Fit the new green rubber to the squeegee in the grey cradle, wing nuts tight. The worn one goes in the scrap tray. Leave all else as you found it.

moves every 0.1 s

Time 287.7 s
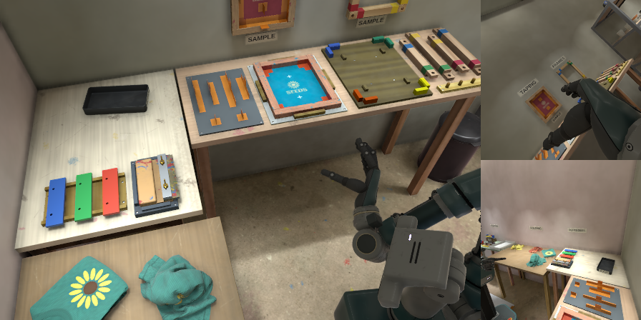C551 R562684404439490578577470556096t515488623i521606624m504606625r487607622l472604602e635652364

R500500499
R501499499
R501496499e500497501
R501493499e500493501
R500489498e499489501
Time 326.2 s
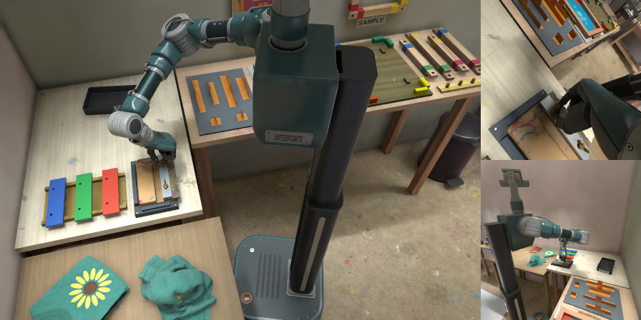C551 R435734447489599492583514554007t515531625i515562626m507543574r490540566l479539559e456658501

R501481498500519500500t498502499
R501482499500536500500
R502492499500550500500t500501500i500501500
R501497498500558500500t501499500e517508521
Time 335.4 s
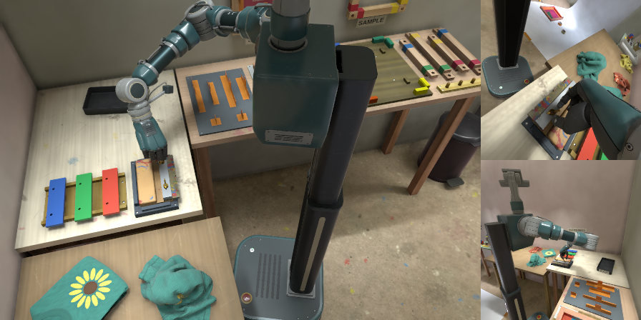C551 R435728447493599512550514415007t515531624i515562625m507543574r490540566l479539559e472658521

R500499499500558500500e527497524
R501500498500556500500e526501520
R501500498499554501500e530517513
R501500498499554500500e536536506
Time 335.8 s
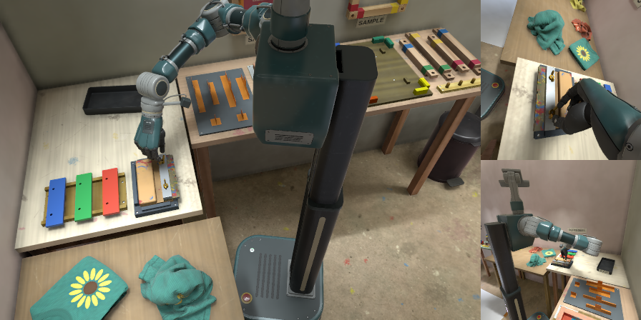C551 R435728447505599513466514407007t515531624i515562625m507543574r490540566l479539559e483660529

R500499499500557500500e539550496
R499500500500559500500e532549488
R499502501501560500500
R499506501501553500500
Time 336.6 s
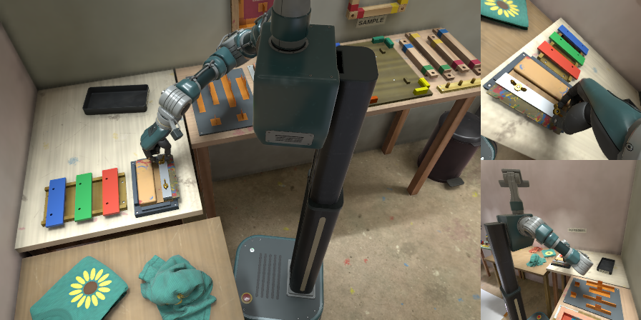C551 R435734447513599504406514469007t515531624i515562625m507543574r490540566l479539559e497684521

R501501498501452501500
R501500498501446501500
R502499497500443500500e475464511
R502499497500443500500i500499500e464456507
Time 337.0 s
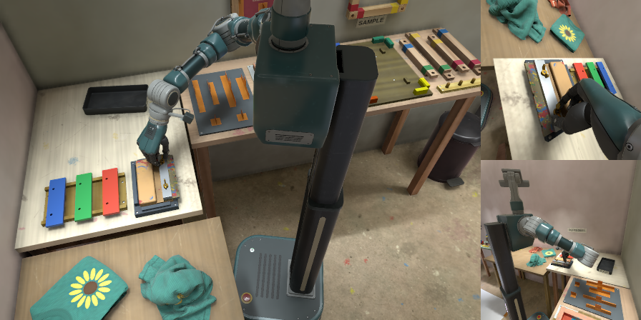C551 R435734447508599512444514419007t515531624i515563626m507543574r490540566l479539559e491673527

R502499498500445500500e460456500
R502499499500446500500
R502499499500444500500
R503499499500441500500e472498478
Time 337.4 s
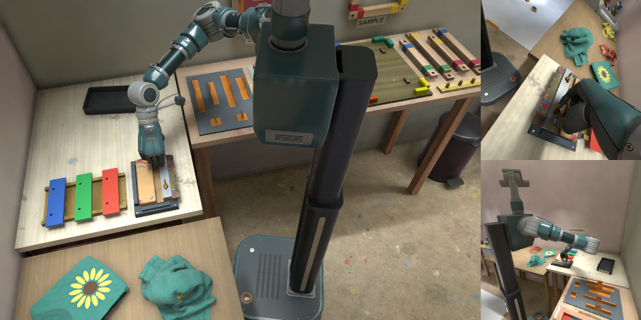C551 R435734447496599514526515405007t516531624i515563626m507543574r490540566l479539559e477661524

R503499499500440500500
R502500499500440500500
R502500499500440500500i500499499e472497470
R502500500501440500500
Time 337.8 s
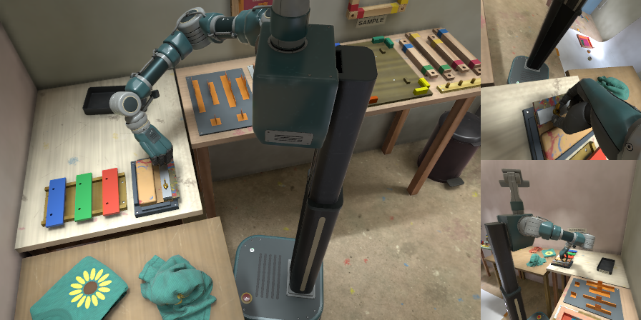C551 R435734447488599507583514446007t516531624i515562625m507543574r490540566l479539559e466660513

R502500500501440500500t499501500
R501500500501441500500e479492474
R501500500500441501500
R501500500500444501500t498501499
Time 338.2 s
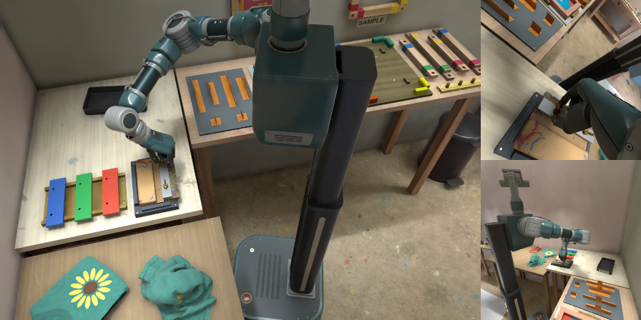C551 R435734447487599495593514535007t516531625i515562625m507543574r490540566l479539559e457657503

R501500500501463500500i500499500
R501500499501485500500
Ri500500501
Rt499502500
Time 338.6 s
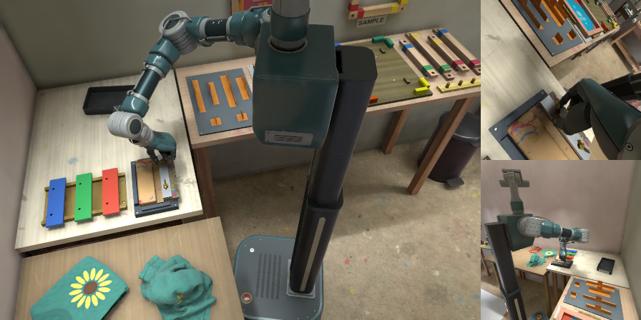C551 R435734447488599492583514555007t515531624i515562625m507543574r490540566l479539559e455656501

R501498498500502500500
R501489498500508500500
R501481499500518500500e502493508
R501483499500535500500e506495514
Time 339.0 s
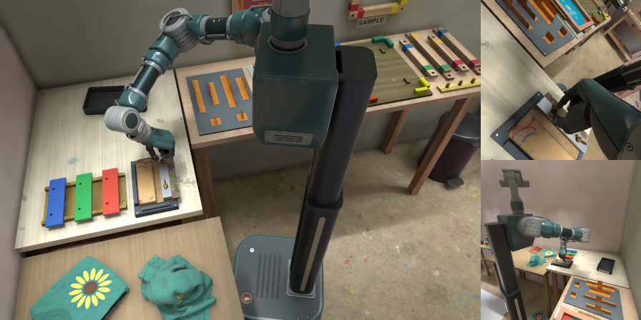C551 R435729447487599494591514540005t514532624i515562626m507543574r490540566l479539559e456655502

R501491498500550500500t501500500e512503518
R501497498500557500500t501499500e517508522
R500497498500559500500
R500498498500559500500
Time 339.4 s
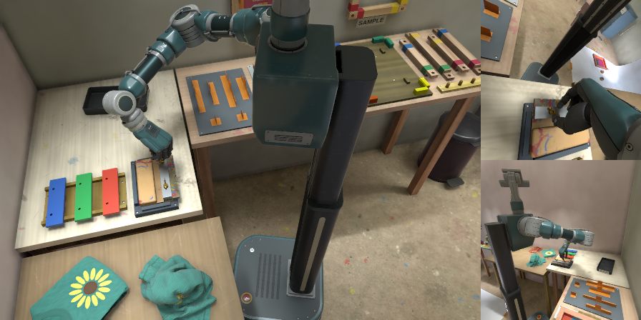C551 R434728447487599506592514463006t515531624i515562626m507543574r490540566l479539559e462657510

R500499498499559500500e526504529
R501500498499559500500
R500499499499559500500
R500500499500558500500
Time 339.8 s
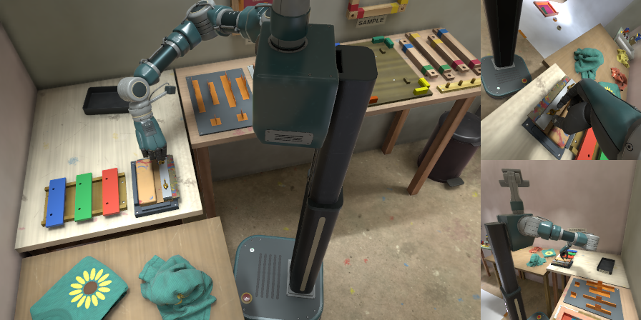C551 R435728447494599513544514412006t515531624i515562626m507543574r490540566l479539559e473658522

R500500499500557500500e526497523
R500500498499556500500e527505518
R501499498499556500500e534525511
R501499498499557500500e539544502
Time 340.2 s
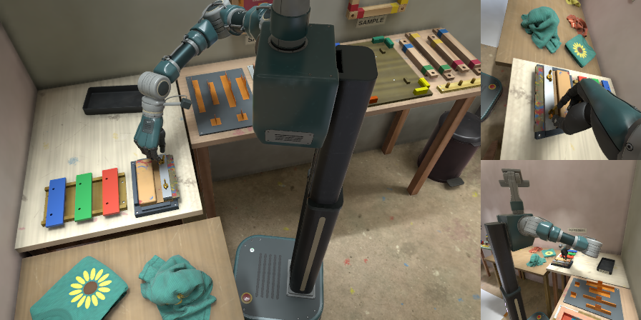C551 R435728447505599513468514406006t515531624i515562626m507543574r490540566l479539559e484662529

R500500499500559500500e538552492
R499501501500560500500
R499503501500559500500
R499510500501548500500
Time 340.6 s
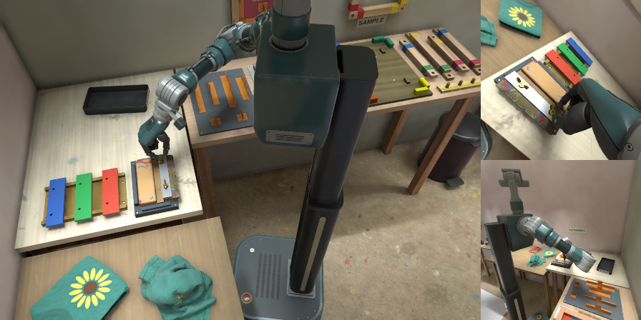C551 R434728447513599504406513467006t515531624i515562626m507543574r490540566l479539559e495679524

R500519499501532500500
R501518499501505500500
R502510499501478500500
R502502499501458500500
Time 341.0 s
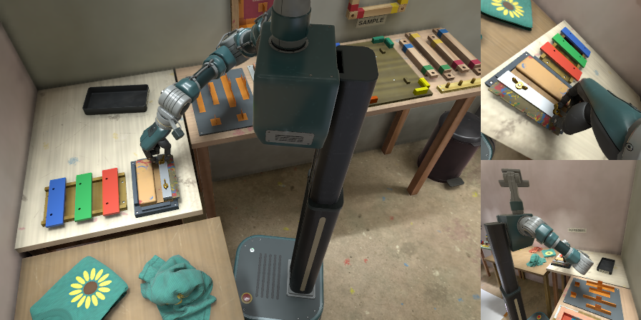C551 R435734447513599505408514464006t515531624i515562626m507543574r490540566l479539559e497683522

R502500498500448500500
R501499497500444501500
R502499497500443501500i500500499e471463509
R502499497500443500500e461454505
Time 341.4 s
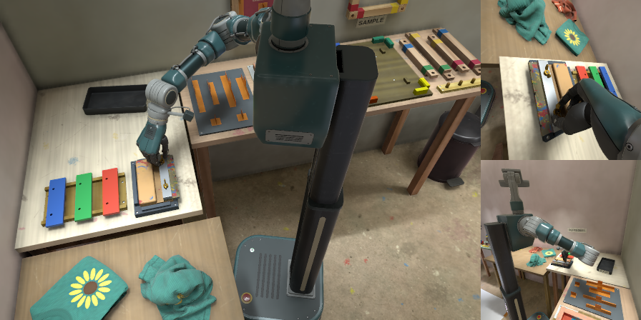C551 R435734447505599514459514410007t515531624i515562625m507543574r490540566l479539559e490671527

R502499499500444500500e461461496
R502499499500443500500
R503499499500441500500
R503500499500440500500
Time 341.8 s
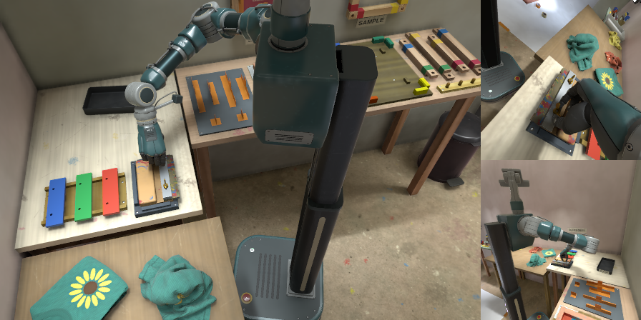C551 R435734447496599514526515405007t516531624i515563625m507543574r490540566l479539559e476661523

R502500499500440500500t498500500i500499500e470498473
R502500499500440500500
R502499500501440500500i500499500
R502500500501440500500e475494471
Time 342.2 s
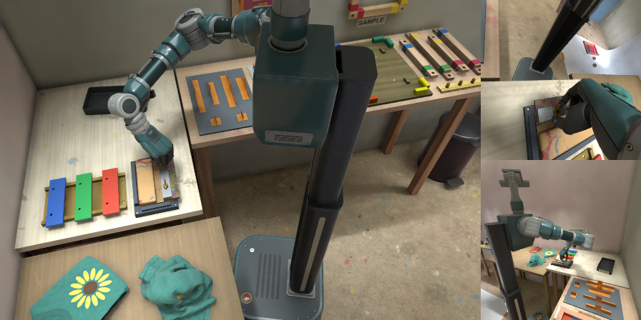C551 R435734447487599505593514465007t515531624i515563625m507543574r490540566l479539559e465660512

R501500500501441500500t499501500
R501500500500441500500t499501500i500499500
R501500500500441501500e483490479
R501500499501453501500
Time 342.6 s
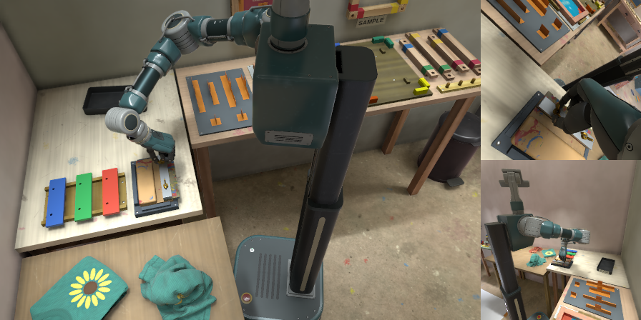C551 R435734447487599493589515544007t515531625i515562625m507543574r490540566l479539559e457657503

R501500499501475500500
Rt499501500
hold
hold
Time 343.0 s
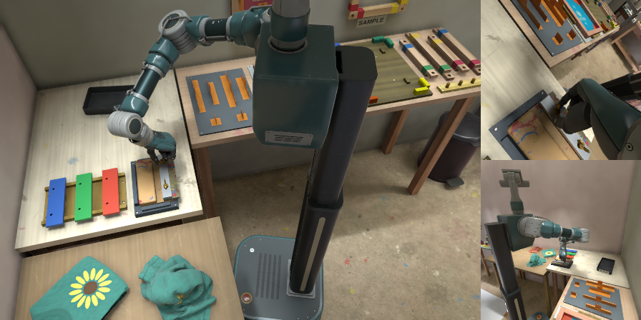C551 R435734448488599492583514555007t515531625i515562625m507543574r490540566l479539559e455655501

R501490498500508500500
R501481498500518500500
R501482498500535500500
R502491499500550500500
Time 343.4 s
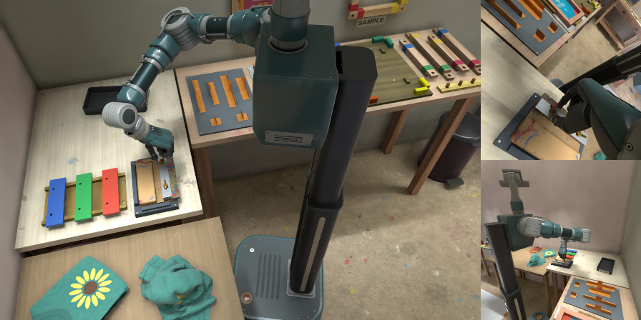C551 R435728447486599497596514524006t514532625i515562625m507543574r490540566l479539559e456655504

R501497498500558500500t501500500e517507522
R500497498500559500500i500501500
R500498498500559500500
R500499498499559500500e526504529
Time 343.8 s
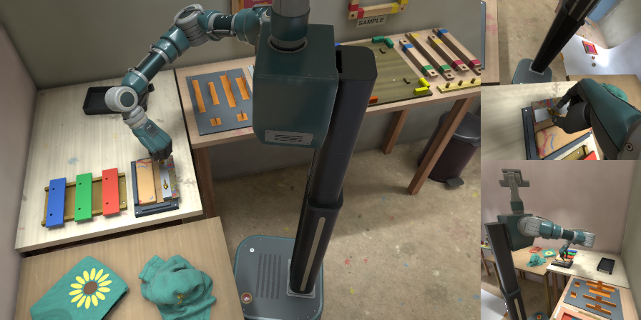C551 R435728447488599509582515445006t515532625i515562625m507543574r490540566l479539559e464658513

R500499498499559500500
R500499498499559500500
R500500499500558500500
R500500499500557500500e526497523
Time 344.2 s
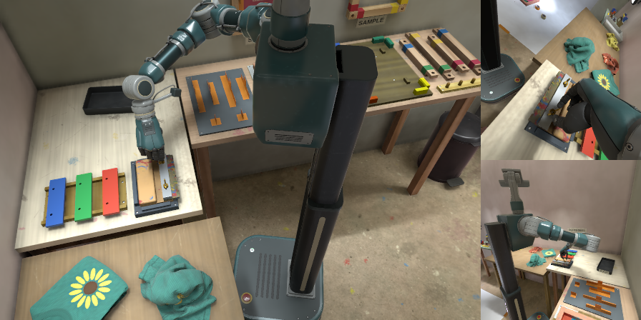C551 R435728447497599514526515405006t515532625i515563625m507543574r490540566l479539559e476658524

R500499498499557500500e528506518
R501499498499556500500e534525512
R501500499499556500500e538542502
R500500500500557500500e533542495
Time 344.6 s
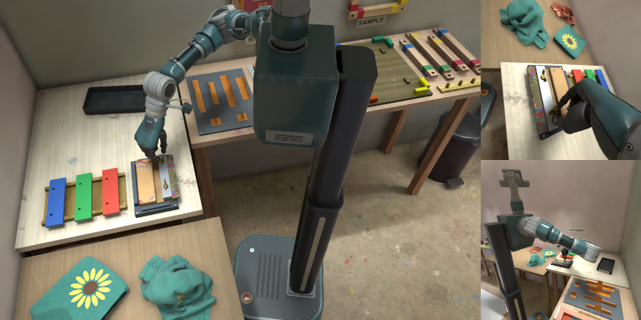C551 R435728447507599512451514414006t515532625i515563625m507543574r490540566l479539559e488667529

R499501500500558500500
R499502500501558500500
R500509499501549500500
R500518499500534500500
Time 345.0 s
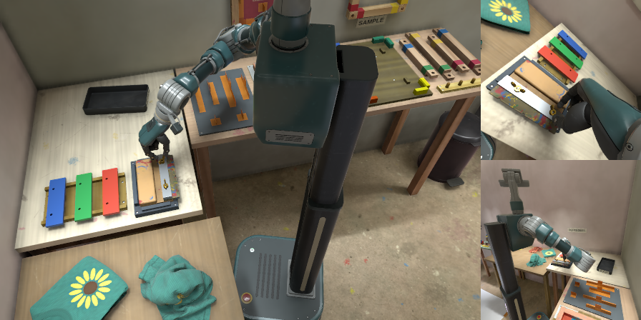C551 R434730447513599503403514478006t515532625i515563625m507543574r490540566l479539559e495680523

R501518499500507500500
R501511499501480500500
R501503499501460501500
R501500498501449501500
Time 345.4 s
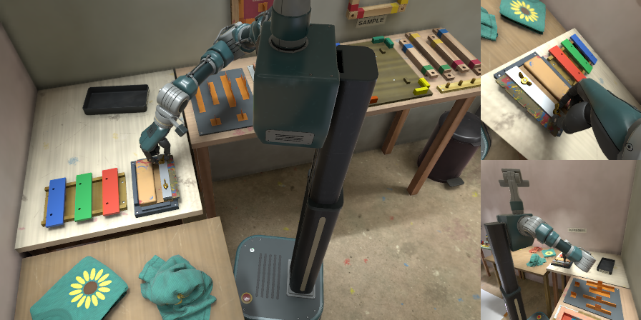C551 R435734447512599507415514450006t515532625i515563625m507543574r490540566l479539559e495679524

R502499497500444501500e480466514
R502499497500443500500e468456510
R502499498500444500500i500499500e461451504
R502499499500447500500e465464495
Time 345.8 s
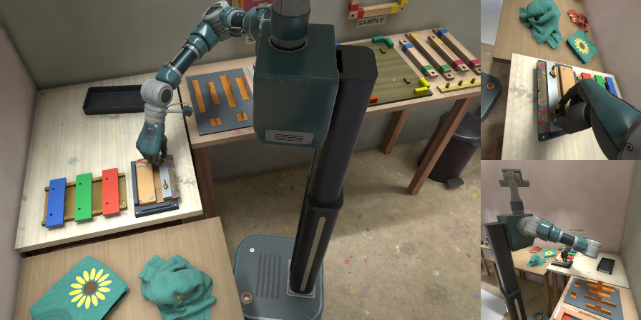C551 R435734447503599514475514404007t516531625i515563625m507543574r490540566l479539559e484663528

R502500499500447500500
R503500499500445500500
R502499499500442500500
R502500499500440500500t498500499e471499473
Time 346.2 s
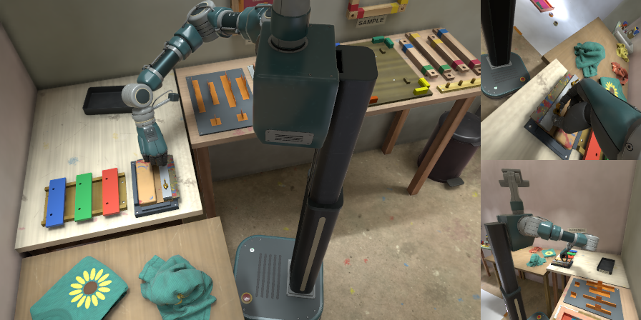C551 R435734447493599512549514414007t516531625i515563626m507543574r490540566l479539559e473659521

R502500499500440500500
R502500499501440500500
R502499500501440500500e474495470
R502500500501440500500t501500501
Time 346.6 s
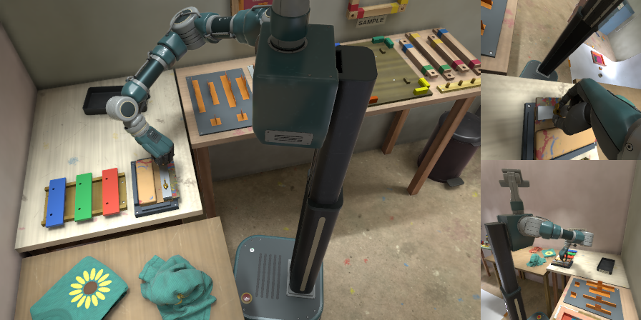C551 R435734447487599504594514469006t514531624i515562625m507543574r490540566l479539559e462658510

R501500500501441501500
R501500500501441501500e483490477
R501499500501447500500
R500499500501468500500
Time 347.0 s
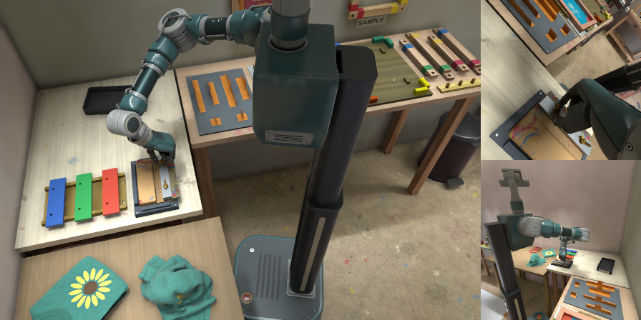C551 R435734447488599493585514552006t515531625i515562625m507543574r490540566l479539559e455654501

R501500499500488500500
hold
R501500499
R501500499501505500500t500498500i500502500
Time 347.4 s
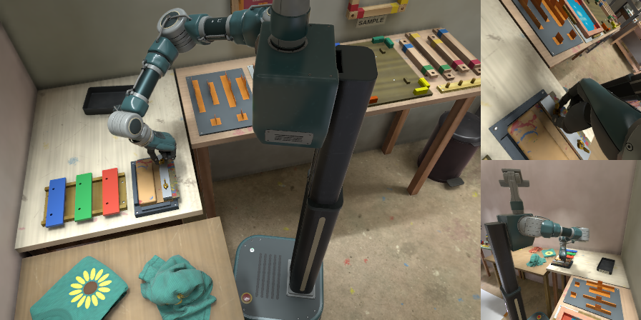C551 R435734447488599492582514555006t515531625i515562625m507543574r490540566l479539559e454654500

R501500498501519498500
R500500498502533496500
R500500498502542494500e506508506
R499499497501544493500
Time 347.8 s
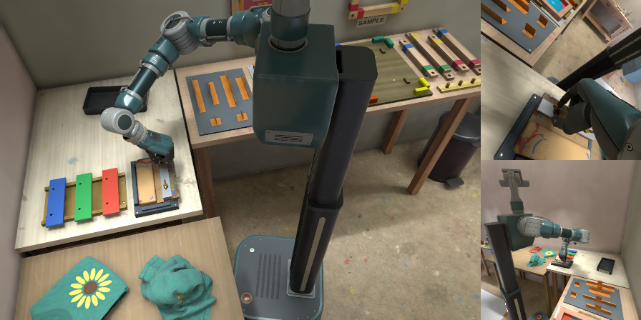C551 R435734447491600499598509520009t515530625i515564625m507543574r490540566l479539559e456657501

R499499496499545492500
R499500496498540491500
R498500493497528488500
R497499491496515488500
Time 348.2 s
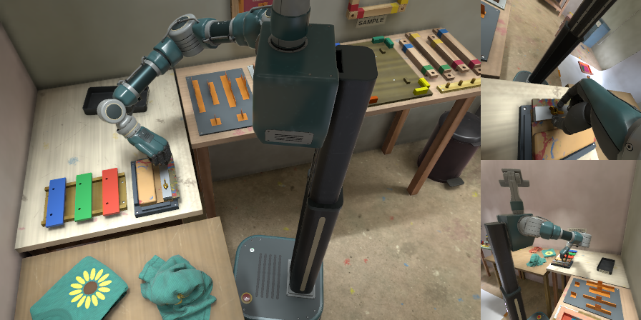C551 R434734445507600497593493464009t515529625i515564625m507543574r490540566l479539559e460661505

R498500492497506492500
hold
Re498497499
hold
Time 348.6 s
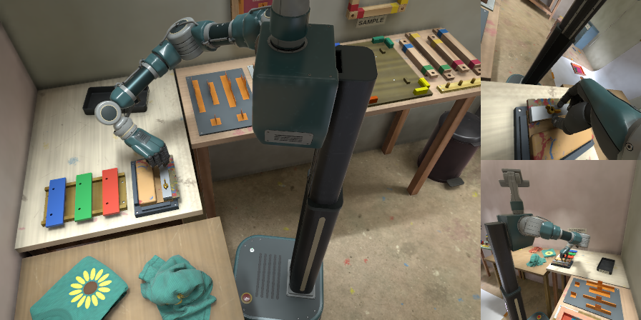C551 R434734444511599495592488462009t515529625i515564625m507543574r490540566l479539559e459662503

hold
R501499499
Rt500506500i500496500
Rt500507500i500495500
Rt500507500i500495500
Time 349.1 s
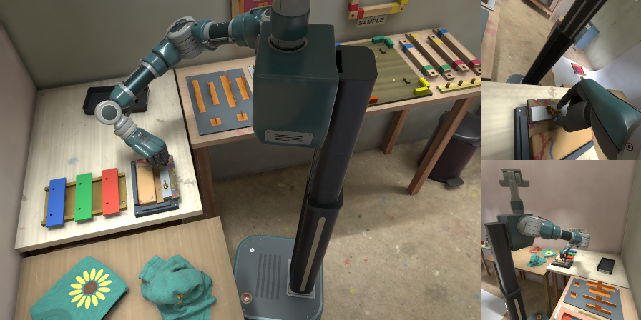C551 R434734444511599495592488462002t515535625i516560626m507543574r490540566l479539559e459662503

Rt500506500i501495500
Rt500506500i501495500
Rt500506500i501495500
Ri500494500
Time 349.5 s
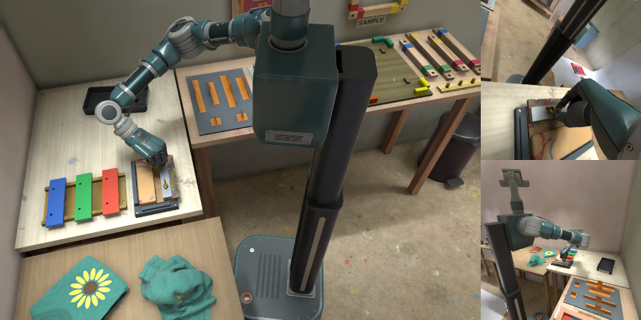C551 R434734444511599495592488462000t515540625i516556626m506543574r490540566l479539559e459662503

R501500499t501510496i501491496r500500499
Rt502522491i503480491m500500497r500500497l500500498
Rt504532484i506472484l501500497
Ri503471483m500500497r500500497
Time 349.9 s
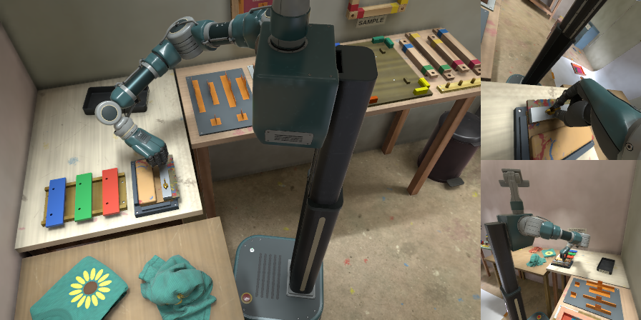C551 R434734444511599495592488462000t513544624i521554626m506543571r490540564l479539557e459662503

Ri499471483m500500497r500500497l501501497
R500496498t508528486i503471484m500500497r500500497
R500492498t510528486m500500497r500500497l500500498
Ri505472485m500500497r500500497l500500498
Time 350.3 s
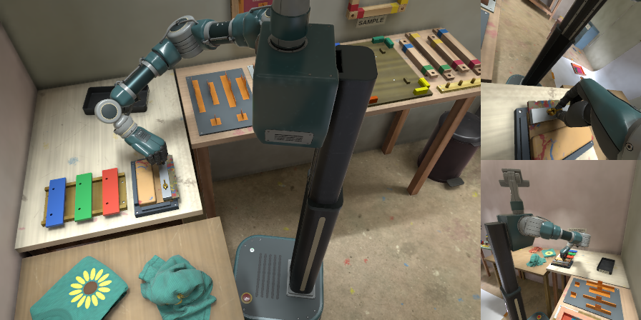C551 R434732444511599495592488462000t511544624i517554625m507543568r490540560l479540554e459661504

R500496498
Rt511529485i505471484m500500497r500501497l500501498
hold
R501498499
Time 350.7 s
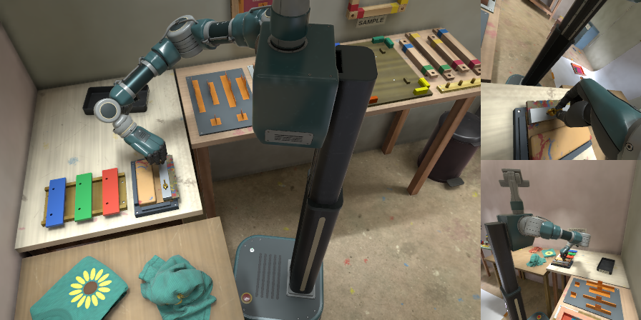C551 R434732444511599495592488462000t511544624i517554625m507543565r491541557l479541552e459661504

R501491501500501500500t512529485i505472485m500501498r499501499l500501499
R499483504500503500500
R496485511500509500500
R493492518500516499500t513529485m500501499r500502499
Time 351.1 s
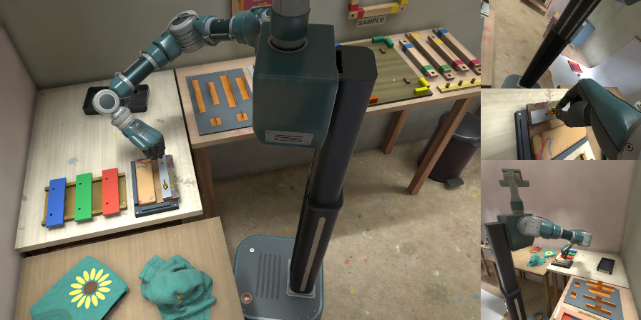C551 R432727447510599494588488454000t511544624i517554625m507544563r490542556l478542551e460659507

R491498523500520499500
R490501525500520500500
R490502524500520500500e515496520
R490502523501520500500
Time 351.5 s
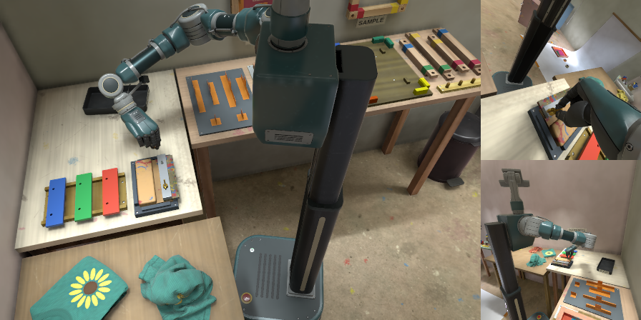C551 R429728456509599491574487434000t512544624i517554625m507545563r490543556l478542551e467658516

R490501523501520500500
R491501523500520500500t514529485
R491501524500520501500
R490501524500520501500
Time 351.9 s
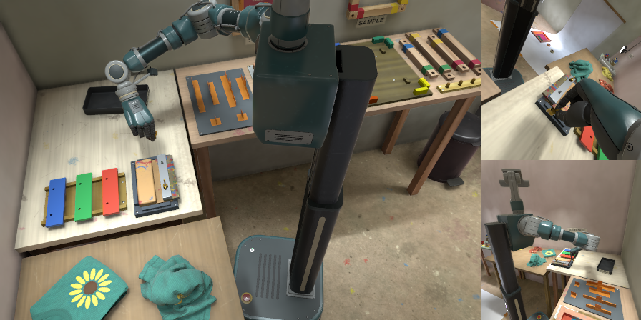C551 R424728467506599490549488414000t512543624i517554625m507545563r490543556l478542551e474658523

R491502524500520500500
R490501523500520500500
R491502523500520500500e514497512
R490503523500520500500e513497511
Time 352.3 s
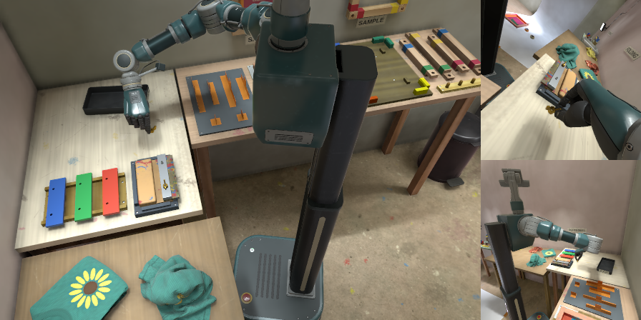C551 R420729477503599488523488404000t517544624i517554625m507545563r490543556l478542551e480657528

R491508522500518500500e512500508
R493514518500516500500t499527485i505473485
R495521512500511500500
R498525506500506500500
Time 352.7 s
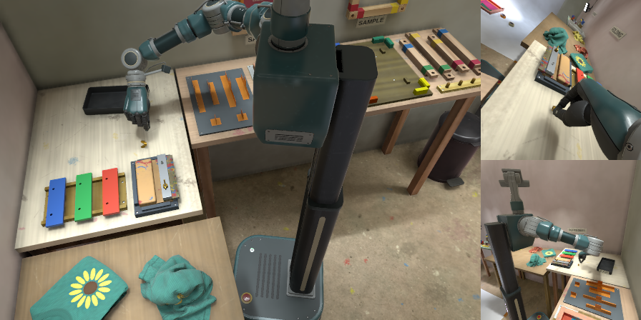C551 R417734484501599488505487401000t519545623i517553625m507545562r490543556l478542551e484658530

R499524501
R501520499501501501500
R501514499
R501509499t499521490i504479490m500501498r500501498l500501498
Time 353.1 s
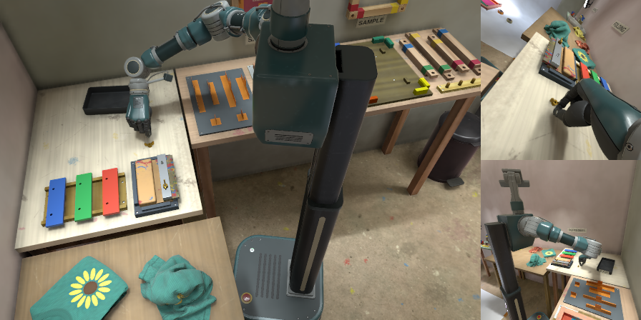C551 R417743485500599488503488401000t519545623i517553625m507545562r490543556l478542551e484663528

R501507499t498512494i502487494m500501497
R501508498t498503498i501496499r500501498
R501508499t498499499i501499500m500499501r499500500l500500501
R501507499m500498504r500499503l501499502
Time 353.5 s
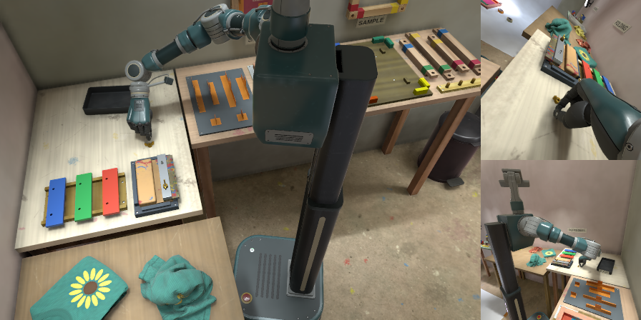C551 R417747485500599488503488401000t517543623i517555626m507546560r490544554l478543550e483665526

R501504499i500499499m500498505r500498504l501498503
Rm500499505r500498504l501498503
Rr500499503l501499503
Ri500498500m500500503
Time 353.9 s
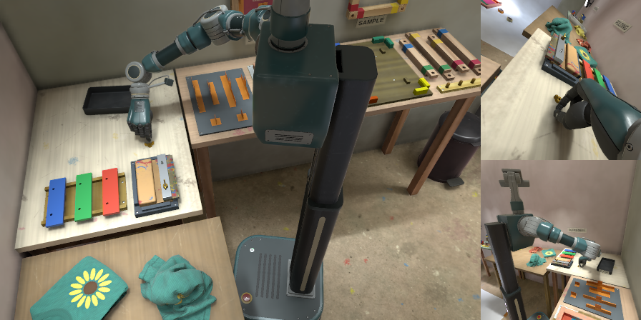C551 R417748485500599488503488401000t517542623i516555625m507544566r490541559l479540553e483665526

Rt498490501i499506501m500500508r500499507l500499506
Rt499488501i499508501l500499505
Rt499490501
Rt499493501
